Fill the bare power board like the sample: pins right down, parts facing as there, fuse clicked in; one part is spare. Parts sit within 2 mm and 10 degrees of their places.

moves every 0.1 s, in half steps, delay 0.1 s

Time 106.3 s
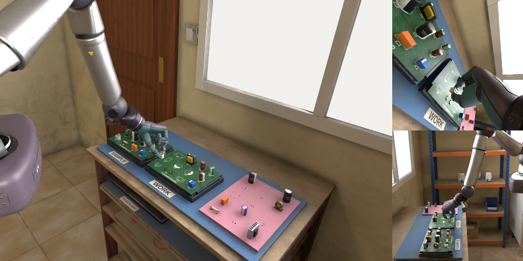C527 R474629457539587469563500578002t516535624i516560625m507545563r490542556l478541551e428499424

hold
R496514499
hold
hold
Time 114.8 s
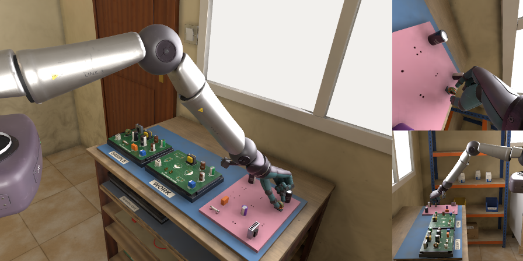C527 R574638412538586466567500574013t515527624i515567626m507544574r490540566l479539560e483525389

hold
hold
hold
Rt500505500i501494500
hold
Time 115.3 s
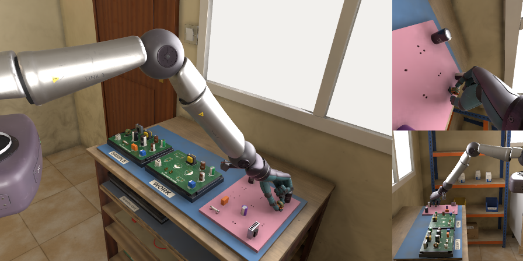C527 R574640412538586466567500575013t515527624i515567626m507544574r490540566l479539560e483526389

Ri501494500
Rt500504500i500494500
Rt500504500i500495500
Rt500504500i501494500
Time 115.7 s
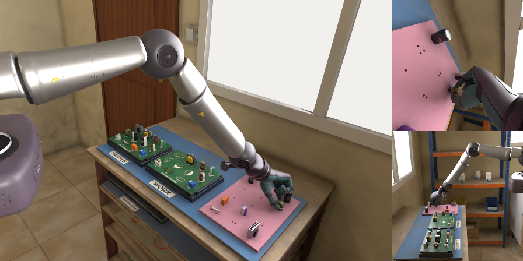C527 R574640412538586466567500575004t515533624i516559626m507544574r490540566l479539560e483526389

Rt500504500i501497500
Rt500501500
Rt500505498i501493497m500500499r500500499l500500499
Rt500509497i501489496m500500497r500500497l501500497
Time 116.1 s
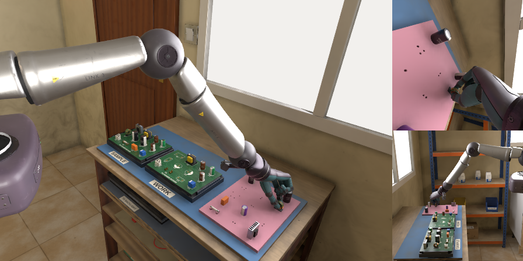C527 R574640412538586466567500575001t515535625i516557626m507544574r490540566l478539559e483526389

R498496498t501511496i502487495
R498484498500498500500m500500497r500500497l501501497
R497468497500496500500m500500497r500500497l501501497
R492446500500488500500m500500497
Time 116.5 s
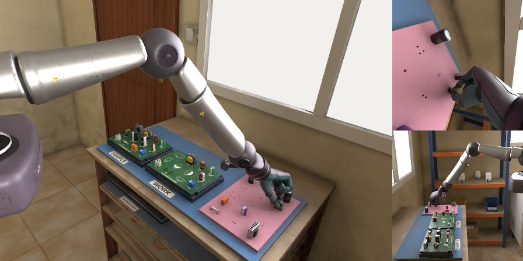C527 R574638412539586466566500575000t516536624i517556626m507544570r490540562l479540556e484525388

R481430504500478500500m500500497r500500497l500500498
R457422517500466500500t501506498i501492497m500500497r500500497l500500498
R429424533500456500500t500503499i500495498m500500497e514420390
R403440548502450500500t500505499i500494498r500501499l500501499e511436394
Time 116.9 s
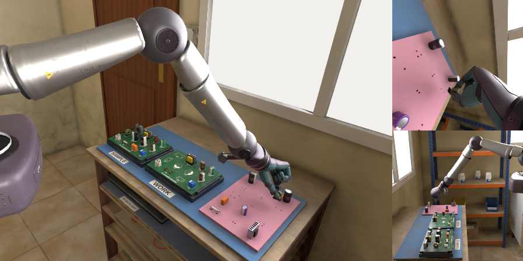C527 R569627414543586472554500584000t515535624i516555625m507544566r490540559l479540553e485513376

R389460559502448500500t501507498m500500498e509456404
R381480564502446500500t501508498i501492498r500501499l500501499e509478422
R379490567500446500500t501509497i501491497m500501498r500501499l500501499e510494437
R377496565500448500500t501510497i502489496r499501498
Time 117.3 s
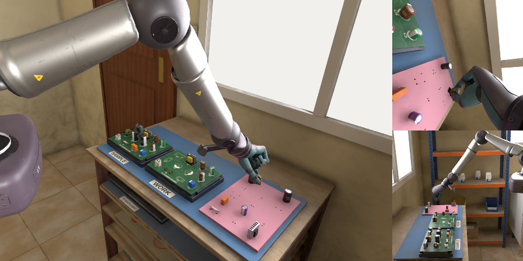C527 R551622424550586486528500596000t515535624i516556626m507545564r490541558l478541552e486506363

R377498565500448500500t502511497l500501499
R378498563502448500500m500500499r500501499
R377498565502448502500
R378498563502448502500
